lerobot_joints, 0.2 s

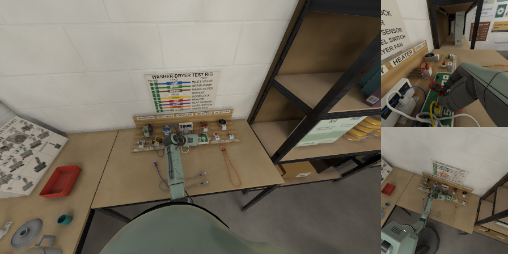R joints 6 17 91 -43 -81 110, 684 -210 883, 59 -17 -79, -29 -96 -1, 1, tips 19 43 148, 21 72 150, 8 54 75, -14 52 68. Torso joints 645. Base. Head -17 46. Camera 107 -24 1627, 67 -20 -72, -29 -96 0
{"j1.pos": 5.8, "j2.pos": 17.1, "j3.pos": 91.2, "j4.pos": -43.1, "j5.pos": -81.3, "j6.pos": 110.2, "grip.pos": 1, "thumb_x.pos": 19.1, "thumb_y.pos": 42.8, "thumb_z.pos": 148.0, "index_x.pos": 21.2, "index_y.pos": 71.8, "index_z.pos": 149.6, "middle_x.pos": 8.2, "middle_y.pos": 54.4, "middle_z.pos": 75.3, "ring_x.pos": -13.5, "ring_y.pos": 52.2, "ring_z.pos": 67.5, "t1.pos": 645.4, "forward.pos": 0.0, "left.pos": 0.0, "turn_left.pos": 0.0, "pan.pos": -17.0, "tilt.pos": 45.8}

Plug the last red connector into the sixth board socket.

{"j1.pos": 5.7, "j2.pos": 16.9, "j3.pos": 91.3, "j4.pos": -43.1, "j5.pos": -81.3, "j6.pos": 110.2, "grip.pos": 0, "thumb_x.pos": 22.2, "thumb_y.pos": 65.9, "thumb_z.pos": 139.5, "index_x.pos": 25.3, "index_y.pos": 48.3, "index_z.pos": 141.1, "middle_x.pos": 8.1, "middle_y.pos": 53.6, "middle_z.pos": 75.4, "ring_x.pos": -13.5, "ring_y.pos": 51.6, "ring_z.pos": 67.3, "t1.pos": 645.3, "forward.pos": 0.0, "left.pos": 0.0, "turn_left.pos": 0.0, "pan.pos": -16.9, "tilt.pos": 45.9}
